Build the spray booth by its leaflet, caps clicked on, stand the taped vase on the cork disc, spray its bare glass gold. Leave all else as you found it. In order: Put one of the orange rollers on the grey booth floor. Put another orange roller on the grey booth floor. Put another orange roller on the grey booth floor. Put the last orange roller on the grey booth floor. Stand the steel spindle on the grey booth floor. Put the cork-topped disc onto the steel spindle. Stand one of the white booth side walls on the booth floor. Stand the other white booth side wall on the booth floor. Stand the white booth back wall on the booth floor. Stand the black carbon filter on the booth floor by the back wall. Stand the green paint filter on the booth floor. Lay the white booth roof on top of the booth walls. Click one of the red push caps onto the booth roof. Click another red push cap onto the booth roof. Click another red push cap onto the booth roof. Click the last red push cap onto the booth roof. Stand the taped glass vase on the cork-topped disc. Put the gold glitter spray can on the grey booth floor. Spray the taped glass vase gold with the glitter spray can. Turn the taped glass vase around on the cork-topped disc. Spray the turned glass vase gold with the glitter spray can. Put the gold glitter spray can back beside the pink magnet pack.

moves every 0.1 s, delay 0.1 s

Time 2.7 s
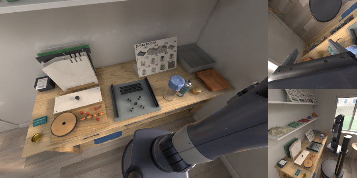C555 R638615292501600500402500522110e565526263 E513555

E550496
hold
hold
hold
hold
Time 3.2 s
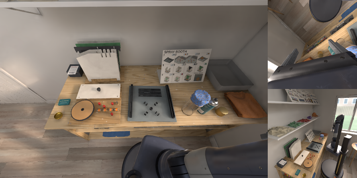C554 R646615267501600500408500538110e569526251 E523554

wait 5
B500499504
B502496515
B504491530
B506487545
B508484556
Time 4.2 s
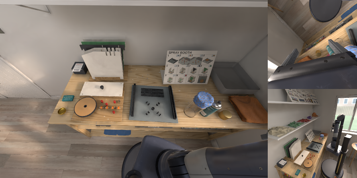C554 R646615267501600500408501538110e569526250 E523554

B509481565
B510480567
B510481568
B509482565
B508484557
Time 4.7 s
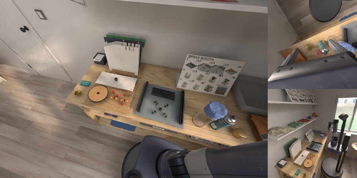C554 R646615267501600500408500538110e569526251 E523554

B506487547
B504491531
B502495515
hold
hold
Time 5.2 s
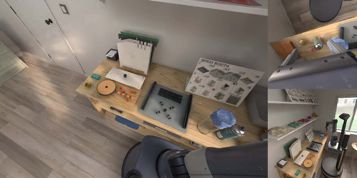C554 R646615267501600500408500538110e569526251 E523554

hold
hold
E496499
E476494
E448487
E424481
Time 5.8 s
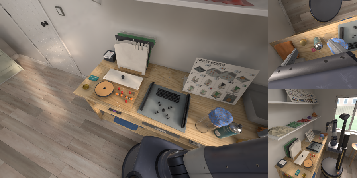C553 R644615275501600500406500533110e568527254 E520554

E418480
E435484
hold
hold
hold
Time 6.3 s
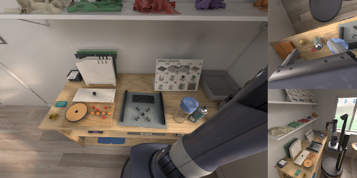C549 R622616319500600500400500500110e557528275 E501549

hold
hold
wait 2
R490503504500498500460
R478507508500496500460
R466510511500493501460
